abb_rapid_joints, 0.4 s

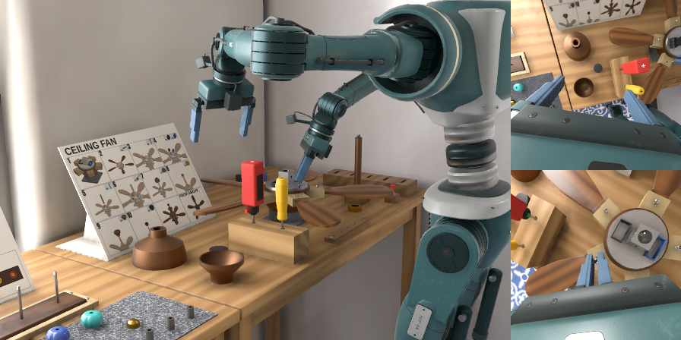R joints 76 34 -105 108 53 -54 47, 452 -54 926, 32 27 -91, 64 -77 0, 8. L joints 101 74 -99 119 87 -71 20, 446 297 1102, 31 -15 -94, -42 -91 0, 110. Torso joints 503. Base. Camera -422 1430 1358, 55 -80 -23, -83 -56 -1
T_ROB_R: MoveAbsJ [76.3,33.9,-104.7,108.0,52.8,-54.3,47.1], vmax, fine, tool0;
T_ROB_R: g_MoveTo 7.7;
T_ROB_L: MoveAbsJ [101.4,74.2,-99.2,118.5,86.8,-71.1,20.2], vmax, fine, tool0;
T_ROB_L: g_MoveTo 109.8;
Set_torso [503.4];
Set_base [0.0,0.0,0.0];

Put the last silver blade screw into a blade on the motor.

T_ROB_R: MoveAbsJ [77.1,33.5,-105.8,107.7,52.7,-53.3,47.7], vmax, fine, tool0;
T_ROB_R: g_MoveTo 0.0;
T_ROB_L: MoveAbsJ [101.4,74.2,-99.2,118.5,86.8,-71.1,20.1], vmax, fine, tool0;
T_ROB_L: g_MoveTo 110.0;
Set_base [0.0,0.1,0.0];
